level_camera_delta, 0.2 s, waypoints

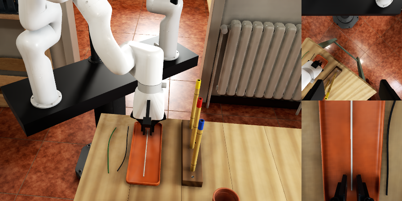R 14 712 734, -1 99 -15, -100 0 6, 16. L 127 358 996, 0 100 0, 80 0 60, 89. Camera 1545, 2 63 78, 100 -3 0

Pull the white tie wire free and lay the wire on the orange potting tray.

R500494500500499500518
